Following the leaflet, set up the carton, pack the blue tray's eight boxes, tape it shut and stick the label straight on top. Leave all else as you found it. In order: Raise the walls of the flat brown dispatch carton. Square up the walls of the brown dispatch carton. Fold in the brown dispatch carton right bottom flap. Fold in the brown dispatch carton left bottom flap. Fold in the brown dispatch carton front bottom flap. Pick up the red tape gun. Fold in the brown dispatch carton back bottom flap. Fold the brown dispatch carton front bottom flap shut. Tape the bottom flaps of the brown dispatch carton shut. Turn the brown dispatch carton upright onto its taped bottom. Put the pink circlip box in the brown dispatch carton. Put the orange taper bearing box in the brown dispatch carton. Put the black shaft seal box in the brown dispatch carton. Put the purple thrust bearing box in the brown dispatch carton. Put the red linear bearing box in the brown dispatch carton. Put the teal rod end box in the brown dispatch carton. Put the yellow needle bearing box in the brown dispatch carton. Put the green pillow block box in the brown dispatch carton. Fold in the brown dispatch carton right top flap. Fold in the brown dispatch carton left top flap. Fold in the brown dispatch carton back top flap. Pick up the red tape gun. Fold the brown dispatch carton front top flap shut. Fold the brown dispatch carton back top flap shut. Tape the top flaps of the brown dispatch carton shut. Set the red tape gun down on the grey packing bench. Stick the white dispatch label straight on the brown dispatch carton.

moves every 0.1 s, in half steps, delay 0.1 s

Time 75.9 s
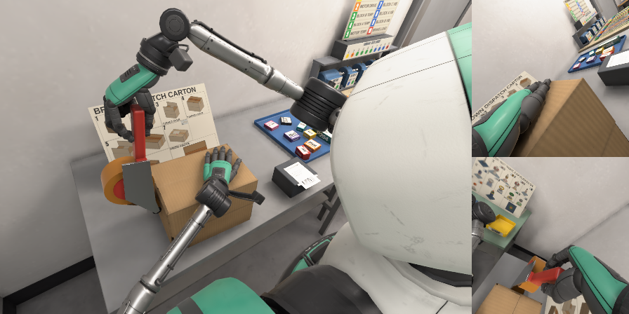C541 R454578351501600498410499456016t515528625i525558625m506560624r490543556l478541551e551564370 L502640376502591541497541409030t556397574i527357597m505347602r482355597l460377585e457622263

R501474502503502498500 Lt499500501i497506506m501505506
R500458500506502498500t504535485i496486495m500486494 Lt498500501i497507507m501506507
R502452499507502499500 L496516501m501506506
R508454504502502503500e506468501 Lm501505506
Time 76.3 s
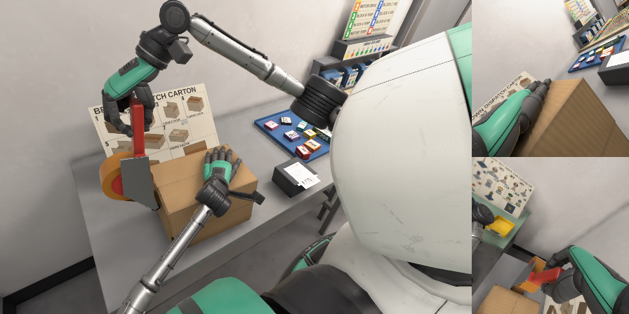C541 R454574351500600499410500457016t515528625i524559625m505560624r490543556l478541551e550562369 L502640376502591541497541409030t557396574i526357597m505346602r482354597l460377585e457622263

R525462516496502511500
R541472526491500517500 Lt498500502i497507507
R553484532489500521500 Lm500505505
R557492534489500521500t504536484i498485494 Li498507508m500504504
